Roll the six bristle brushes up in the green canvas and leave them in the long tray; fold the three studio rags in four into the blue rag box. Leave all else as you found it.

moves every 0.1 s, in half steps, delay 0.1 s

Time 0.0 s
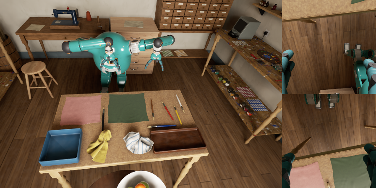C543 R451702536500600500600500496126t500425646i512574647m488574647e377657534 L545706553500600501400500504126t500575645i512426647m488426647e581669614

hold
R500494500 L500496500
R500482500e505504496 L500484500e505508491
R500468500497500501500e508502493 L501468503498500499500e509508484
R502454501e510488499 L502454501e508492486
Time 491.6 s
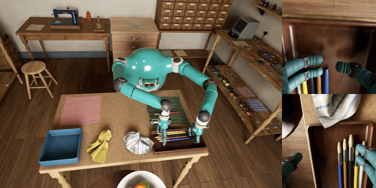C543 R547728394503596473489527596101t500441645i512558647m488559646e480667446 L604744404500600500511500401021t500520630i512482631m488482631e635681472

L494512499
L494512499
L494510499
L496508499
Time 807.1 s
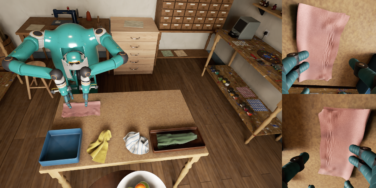C543 R389720454516599494474510596075t500454645i512545647m488545647e307658474 L414721461489598486527490404075t500547645i512455647m488455647e476665519

B492466532
B492464533
B492463534
B491462535
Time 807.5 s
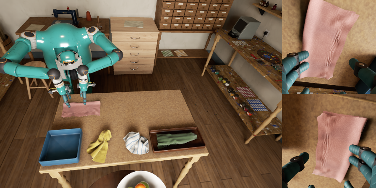C543 R385720456516599495463510592075t500454645i512545647m488545647e301658466 L409720466491598485537489408075t500547645i512455647m488455647e463665531

B491462536
B491461536
B491460537
B491460537
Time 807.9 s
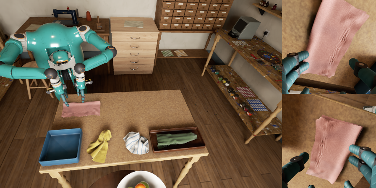C543 R381720457517599497454510588075t500454645i512545647m488545647e297658460 L405720469492598484546489412075t500547645i512455647m488455647e454665539

B491460537
B491460537
B491460537
B491460537
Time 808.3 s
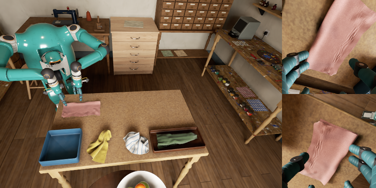C543 R377720458517599499445510583075t500454645i512545647m488545647e293658451 L398720473494598484555489417075t500547645i512455647m488455647e440665547

B492461536
B492463535
B492464533
B492466532
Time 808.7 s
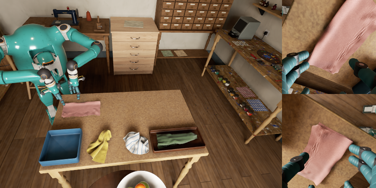C543 R372720458517599501436510576075t500454645i512545647m488545647e290658442 L392721475496599483564489424075t500547645i512455647m488455647e425665554

B492467531
B493469529
B493471527
B493473525
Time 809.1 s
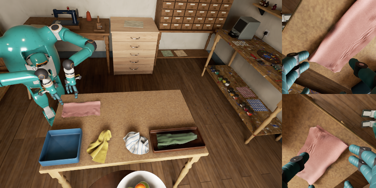C543 R369720458517599502430510570075t500454645i512545647m488545647e288658435 L387720477498598483571489430075t500547645i512455647m488455647e412665558

B494475523
B495477521
B495480519
B496483516
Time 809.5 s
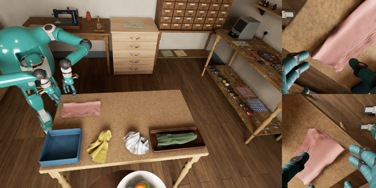C543 R366720458517599504425510565075t500454645i512545647m488545647e287658429 L383720478499599483575489435075t500547645i512455647m488455647e402665561

B497486513
B497488511
B497491509
B498494506
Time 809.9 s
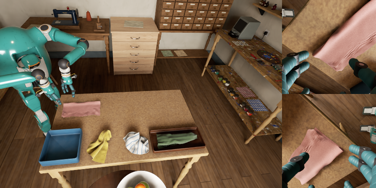C543 R364720458517599504422510562075t500454645i512545647m488545647e286658425 L381721478500599483578490438075t500547645i512455647m488455647e396665562

hold
B500498502
B500497503
B500494506
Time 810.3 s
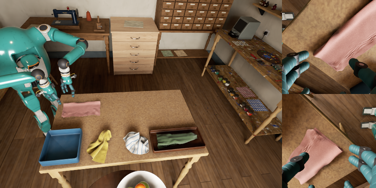C543 R364720458517599504422510561075t500454645i512545647m488545647e286658424 L380721478500599483578490439075t500547645i512455647m488455647e394665562

B500490510
B500487514
B500484517
B501481520
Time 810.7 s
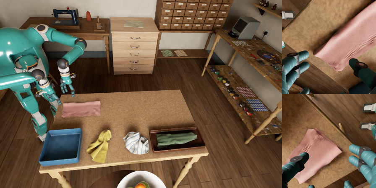C543 R364720457516599505420510559075t500454645i512545647m488545647e287658421 L380720478500599483580489441075t500547645i512455647m488455647e391665563

B501478524
B501476526
B500473529
B501471531
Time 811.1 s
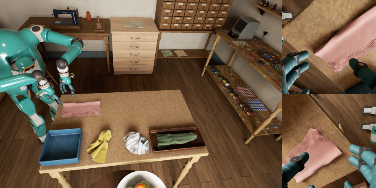C543 R365720456516599506416510553075t500454645i512545647m488545647e290658415 L379721478502598483584490447075t500547645i512455647m488455647e384665563

B501469534
B501467536
B501466537
B501464539
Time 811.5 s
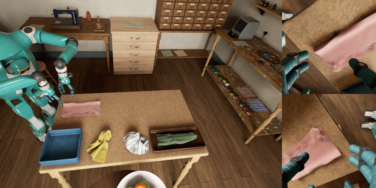C543 R365720454515599508410510542075t500454645i512545647m488545647e297658404 L377721478504598483590490458075t500547645i512455647m488455647e371665563

B502463540
B502462542
B502461542
B501460543
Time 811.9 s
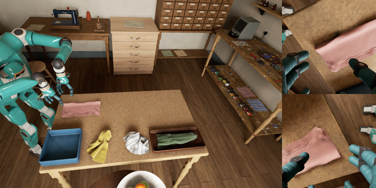C543 R366720453514599510406510532075t500454645i512545647m488545647e303658397 L375721478505598484594489468075t500547645i512455647m488455647e362665562

B501460543
B502461542
B502462541
B502462542
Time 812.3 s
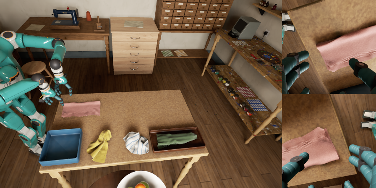C543 R367720451513599511403510520075t500454645i512545647m488545647e312658387 L373720477508598484597489480075t500547645i512455647m488455647e349665559

B501462541
B501463539
B501466537
B501467536
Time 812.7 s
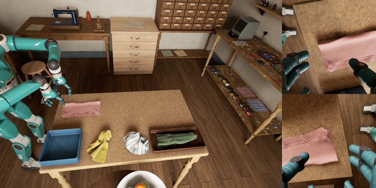C543 R369720449511599513401510508075t500454645i512545647m488545647e321658379 L371720475509598485599489492075t500547645i512455647m488455647e338665554

B501469534
B501471531
B501474529
B501476526
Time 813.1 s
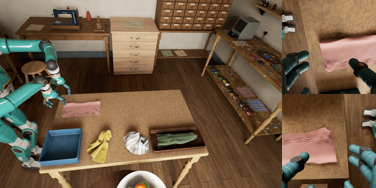C543 R370720449510599514401510498075t500454645i512545647m488545647e330658374 L370720475511599486599489502075t500547645i512455647m488455647e328665549

B501479523
B500481520
B500484517
B500487514
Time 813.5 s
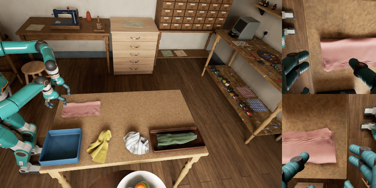C543 R371720448509599515401510491075t500454645i512545647m488545647e337658371 L369721474512599487599490509075t500547645i512455647m488455647e322665545

B500491510
B500494507
hold
hold
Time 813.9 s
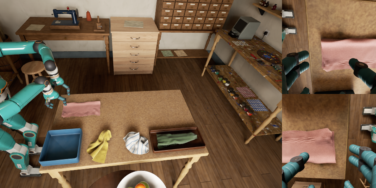C543 R372720448509599515401510489075t500454645i512545647m488545647e340658369 L369721474512599488599490512075t500547645i512455647m488455647e319665543

hold
R496510499t500498500i500502500m500502500 L496510499t500502500i500498500m500498500
R494522499500500498500t500497500i500503500m500503500 L492520497500500498500t500503500i500497500m500497500
R490532499t500497500m500503500 L489530494t500503500i500497500
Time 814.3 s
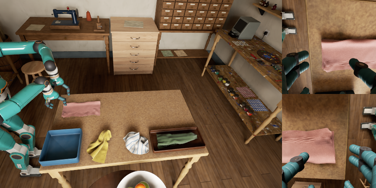C543 R371722448509598515401511489076t500453645i512546647m488546647e340658369 L368722474512598488599489512077t500547646i512454647m488454647e319665544

R488534500501500496500t500496500i500504500m500504500 L489534494501500496500t500504500i500496500m500496500
R488538500501500496500 L487538494501500496500
R488540498501500496500t500497500i500504500m500503500 L485538494501500496500t500503500i500497500m500496500
R488540498t500498500m500503500 L486538496t500502500i500497500
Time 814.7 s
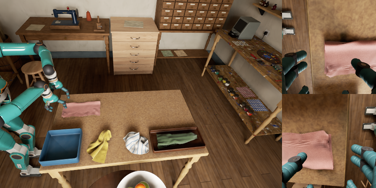C543 R369730448511598515401513489084t500449645i512550647m488550647e339662368 L365729473515598488598487511084t500551646i512450647m488450647e318669544

R490538501501500496500t500497500i500503500m500503500 L489536494500500498500t500503500i500497500m500497500
R492536499t500497500m500503500 L492534497500500498500i500497500
R496530499i500502500 L494530497t500502500m500498500
R498526500 L496526498500500498500
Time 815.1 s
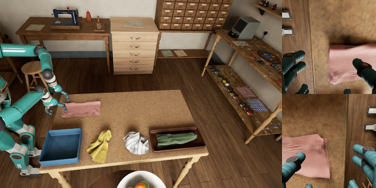C543 R367738448514598515402515489090t500446646i512553647m488553647e339667368 L363738472516598488598485511090t500554646i512447647m488447647e317674544

R500524502500500498500t500499500m500501500 L500524498t500501500i500499500
R500522502 L500522500t500501500m500499500
R500520500t500499500i500501500m500501500 L500520500i500499500
R502520500 L500520498t500501500m500499500
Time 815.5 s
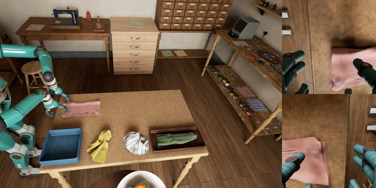C543 R367743448514598515402516489092t500445646i512554647m488554647e338670368 L363743471517598488598484511092t500555646i512446647m488446647e317677544

R502518502t500499500i500502500m500501500 L500518498t500501500i500499500m500499500
R502516502m500501500 L500516500500500498500
R500514500t500499500 L502514500t500501500i500499500m500499500
R500512500m500501500 L500512500
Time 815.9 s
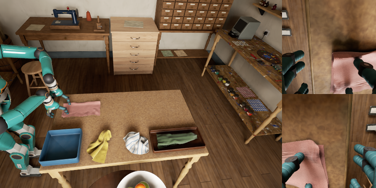C543 R367747448514598515402516489094t500444646i512555647m488554647e338672369 L363746471518598488598483511093t500556646i512446647m488446647e316679543

R500508500 L500510500
R500504500
R500504500
hold
R500504500t500499500
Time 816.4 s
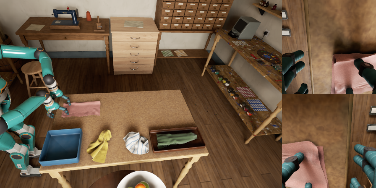C543 R367747448515598515402517489094t500444646i512555647m488555647e338673369 L363747471518598488598483511094t500557646i512445647m488445647e316679543

Rt500501500i500501500 Lt500498500
R500504500500500500500t500504500i500498500m500498500 L500502500t500495500i500502500m500502500
R498504500t500502500 L498504500500500500500t500498500
R496504499500500500500t500503501i500499500 Lt500495500
R494504499500500500500t500509500i500495500m500494500 L496504499500500498500t500497500i500502500m500502500
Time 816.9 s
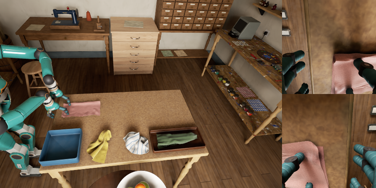C543 R367748448516597516402518489093t500444645i512554647m488553647e338673369 L363747471519598488598483511092t500556645i512447647m488447647e316679543

R494504499500500500500t500502501i500499500m500499500 L494504499t500495501i500502500m500503500
R494504499500500500500t500509500i500495500m500494500 Lt500489501i500507500m500508500
R494504497500500500500t500502500i500498500m500499500 L494502501500500500500t500498501i500501500m500501500
R494504497500500500500t500505500i500497500m500496500 Lt500491500i500505500m500505500
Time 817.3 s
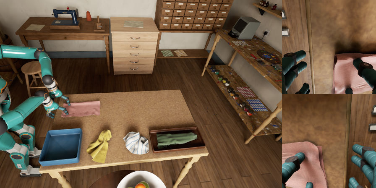C543 R366748449518597516403520489087t500446645i512551647m488550647e338673368 L362747471520597488598481511086t500553646i512450647m488451647e316680543

R492504497500500500500t500513500i500492500m500491500 L494504499500500500500t500502500i500501500m500501500
R492502497498500498500t500506501i500496500m500497500 L494502499500500498500t500494500i500505500m500505500
Rt500502501i500500499 L492502499t500501500i500502500m500501500
R494502499500500500500t500506500i500497500m500496500 L494502499500500500500t500492500i500504500m500504500
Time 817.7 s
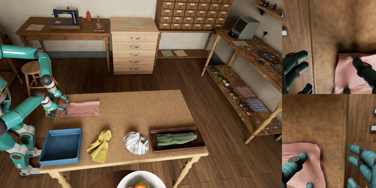C543 R365748448520597516403522489077t500451646i512545647m488544647e338673368 L361748471522597488597479511083t500553646i512453647m488454647e315680544

R494502499500500500500t500502500i500499500m500500499 L496502499500500498500t500495500i500502500m500501500
R494504499500500500500t500505500i500497500m500498500 L496502499t500492500i500503500m500503500
R494504499500500498500t500502500i500499500m500499500 L494502499
R494502497t500507500i500496500m500495500 L494502499500500500500t500494500i500503500m500503500
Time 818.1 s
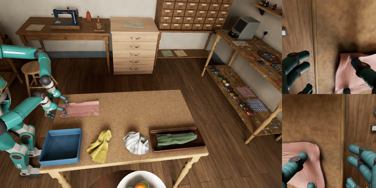C543 R364748448521596516403523489076t500451646i512544647m488543646e337674367 L360748471524596488597478511077t500550645i512456647m488456647e315680545

R494502497t500504500i500497500m500498500 L494502499500500498500
R494502499500500500500t500506500i500496500m500498500 Lt500495500i500504500m500503500
R494502499500500498500t500505500 L496502499500500498500t500495500m500503500
R494502499i500496500m500498500 L494500499i500504500m500504500
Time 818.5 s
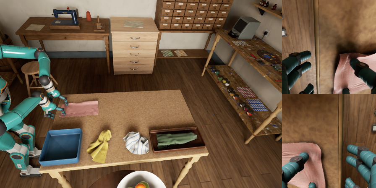C543 R363748448523596517404525489070t500454645i512541647m488540647e337674366 L360748471525596489596476511071t500547645i512460647m488459647e314681545

R494502499500500498500t500505500i500497500 L494500499500500498500t500495501
Rt500505500m500498500 L496502499t500495501
Rt500505500 Lt500495500
R498502500t500505500
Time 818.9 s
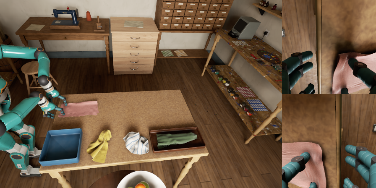C543 R363748448524596517404526489065t500456645i512538647m488539647e337674366 L359748471527596489596474511066t500545646i512462647m488462647e314681546

Ri500497500m500497500
Rt500503500i500500499m500499500 Lt500498500i500502500m500501500
Rt500505500i500497500m500497500 Lt500494499i500505499m500505499
R498502500500500498500t500504500i500499500m500499500 L496502499500500498500t500495500i500502500m500502500
R496502499t500505500i500498500m500498500 L494502499i500502500m500502500
R494504497501500496500t500505500 L494502499501500496500t500495500
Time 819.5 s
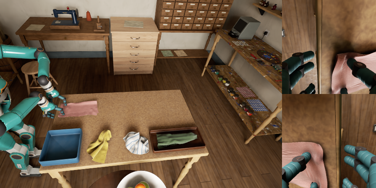C543 R362748448525595517404527489061t500458646i512536647m488536647e337674366 L359748471527595489596474511060t500542645i512465646m488465646e314681546

R494504497501500496500t500505500i500497500m500497500 L494502499501500496500t500495500i500502500m500502500
R494502499501500496500t500505500i500498500 L494502499501500496500t500495500m500502500
R494502499499500496500t500503500 L496502499501500496500t500495500i500503500m500504500
R494504499499500496500t500510499i500493499m500493499 L496502499501500496500t500495500m500503500
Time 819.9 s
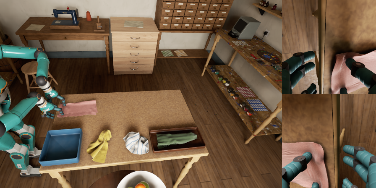C543 R361748448528594518405530489057t500460646i512534646m488534647e336675365 L357748470531595489595470511057t500540645i512466647m488466647e313682547

R494502499501500496500t500505500i500496500m500496500 L494502499501500496500t500495500i500504500m500504500
R494502499t500505500 L494502499501500496500t500495500
R494504497501500496500t500505499i500498500m500497500 L496502499501500496500t500495500i500503500m500503500
R494504499501500494500t500504500i500499500m500499500 L496502499501500496500t500495500
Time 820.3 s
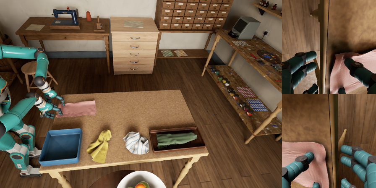C543 R360748448531593517406533489050t500463646i512530646m488530646e336675365 L356748470534593489594467510051t500537646i512469647m488469647e313682547

R494502499501500494500t500501500e500498498 L494502499501500494500t500495500i500503500m500503500
R494502499501500494500t500507499i500495499m500496499 L494502499501500492500t500495500
R494502499501500494500t500501500i500497500m500497500 L494502499501500492500t500494500i500503500m500503500
R494502499501500492500t500505499m500497500 L494502499501500494500
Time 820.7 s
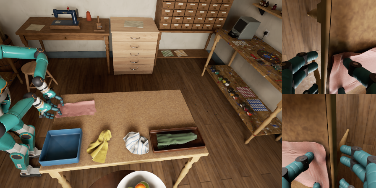C543 R359748448536592518408538489047t500464646i512528646m488528646e336676364 L356748470538592490592462510046t500535646i512472647m488472647e312683548

R496502499501500492500t500511498i500494499m500493499 L494502499501500494500t500494500i500503500m500503500
R496502499501500492500t500505500i500498500m500499500 L494502499501500492500t500494500
R494502499501500494500t500504501i500498501m500498501 L494502499501500492500t500494499i500503500m500503500
R494502499501500494500t500503501i500500501 L494502499501500492500t500493499
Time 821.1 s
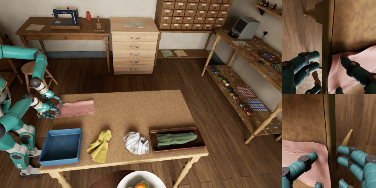C543 R358748447541589519410543490036t500471645i512523646m488523646e335677364 L354748470544589490590457510039t500531646i512475647m488475647e311685548

R494502499501500492500i500498500m500498500 L494504499501500494500t500494498i500504499m500504499e500500498
R494502499501500492500t500506500i500498500m500498500 L496502499503498494500t500496500i500502500m500502500
R494502499501500492500t500506500i500497500m500497500 L494502499503498492500t500495499i500503499m500503499
R494502499501500494500t500506499m500498500 L494502499501500492500t500489497i500507498m500507498
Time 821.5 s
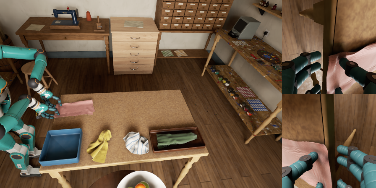C543 R357748447546587519413548490034t500471646i512523646m488522647e335678363 L354748470549587491587452510032t500527645i512478646m488478646e311685548

R494504499501500494500t500504499i500499500 L494502499501500494500t500497499i500500501m500500501
Rt500509498i500495499m500495499 L498502500501500496500t500492498i500505499m500505499
Rt500502499i500499500m500499500 Lt500501501i500498501m500498501
Rt500507498i500496499m500496499 L500502500t500493499i500504499m500504499
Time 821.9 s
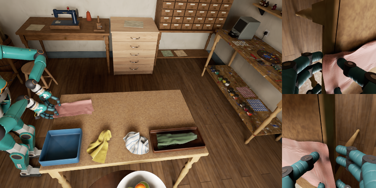C543 R356749447550584520415552490030t500473646i512520646m488520647e334680363 L353748470553584492585448510026t500524645i512481646m488481646e310687548

Rt500502499i500501500m500499500 Lt500501501i500499501m500499501
R500502500500500500500t500505499i500499500m500498500 Lt500494498i500504499m500504499
R502498500501500496500t500504499i500501500m500501500 Lt500499500i500499501m500499501
R502494500501500492500t500501500i500504500m500505500 Lt500497500i500497500m500497500
R502492500501500492500t500499500i500506500m500507500 Li500496501m500496501
